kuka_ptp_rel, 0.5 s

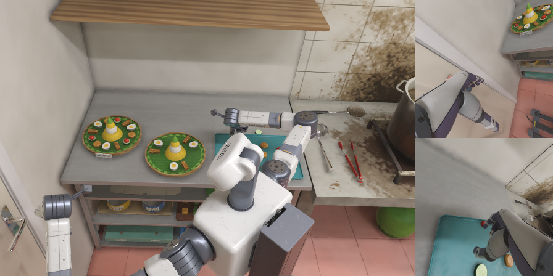R joints 88 79 -99 108 51 -90 107, 477 -520 71, -1 0 -100, 25 -97 0, 33, tips 15 14 125, 15 80 126, 7 44 74, -10 40 66, -21 39 60. L joints 42 68 -10 117 68 -96 29, 492 386 245, 0 0 -100, -100 0 0, 96, tips 15 12 123, 21 -106 124, 4 -106 125, -13 -107 122, -28 -104 102. Torso joints 629. Base. Camera -299 550 1268, 49 -54 -68, -72 -70 4

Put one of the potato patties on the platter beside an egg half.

R: PTP_REL {A1 -2.74, A2 17.75, A3 0.32, A4 4.97, A5 -2.83, A6 9.61, A7 -9.06}
R: GRIP(33.3)
L: PTP_REL {A1 1.11, A2 -0.27, A3 -0.38, A4 -0.30, A5 0.12, A6 -0.69, A7 -0.10}
SET_torso({t1 -4.0})
